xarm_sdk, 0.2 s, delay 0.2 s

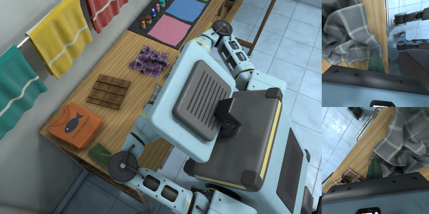R 390 -195 824, 0 0 -100, 62 79 -1, 0. L 369 -60 824, 0 0 -100, -88 47 0, 0. Base. Camera 217 372 1811, 21 -43 -88, -91 -41 -2
right.set_servo_cartesian([390.0, -195.0, 824.4, -179.7, 0.0, 141.9])
right.set_gripper_position(0)
left.set_servo_cartesian([368.9, -60.3, 824.0, -179.8, -0.2, -117.8])
left.set_gripper_position(0)
base.move(0.0, 0.0, 0.0)

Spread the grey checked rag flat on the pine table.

right.set_servo_cartesian([393.4, -190.8, 838.0, -179.6, 0.0, 141.9])
right.set_gripper_position(294)
left.set_servo_cartesian([372.5, -61.7, 835.4, -179.8, -0.2, -118.1])
left.set_gripper_position(291)
base.move(-0.2, 0.1, 0.0)
